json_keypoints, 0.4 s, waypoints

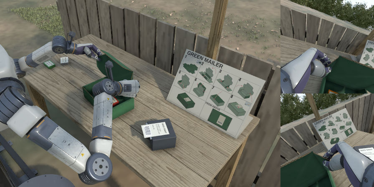R 588 -148 196, 50 64 -59, 79 -62 0, 0, tips 15 36 124, 24 51 126, 6 50 124, -10 43 56, -22 41 51. L 584 149 196, 41 -70 -59, -86 -50 0, 0, tips 16 -38 124, 23 -55 125, 6 -51 126, -10 -43 56, -22 -42 51. Base. Camera 28 -958 956, 46 61 -64, 80 -61 -1
{"right": {"points": [528.4, -224.6, 266.5, 580.3, -141.9, 195.9, 596.0, -154.2, 195.9], "thumb": [15.1, 36.4, 124.3], "index": [24.2, 51.0, 126.0], "middle": [6.0, 49.6, 124.2], "ring": [-10.0, 42.8, 55.7], "little": [-21.7, 41.5, 51.0]}, "left": {"points": [534.9, 232.3, 267.5, 575.2, 143.9, 196.5, 592.5, 154.0, 196.5], "thumb": [15.5, -37.5, 124.0], "index": [23.1, -54.5, 125.0], "middle": [6.0, -50.6, 125.6], "ring": [-10.2, -42.5, 56.1], "little": [-21.8, -41.5, 51.1]}, "base": [0.0, 0.0, 0.000]}

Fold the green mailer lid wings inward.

{"right": {"points": [520.1, -194.7, 264.0, 593.2, -129.8, 193.7, 605.0, -146.4, 193.6], "thumb": [16.3, 46.3, 121.4], "index": [22.3, 43.7, 123.2], "middle": [5.9, 47.4, 122.9], "ring": [-10.3, 42.4, 55.7], "little": [-21.1, 40.8, 51.5]}, "left": {"points": [536.2, 184.1, 265.5, 597.0, 107.6, 195.1, 611.4, 121.7, 195.1], "thumb": [15.4, -46.6, 121.0], "index": [22.2, -50.1, 123.7], "middle": [5.4, -44.8, 122.6], "ring": [-10.3, -42.8, 56.0], "little": [-21.2, -41.0, 51.5]}}
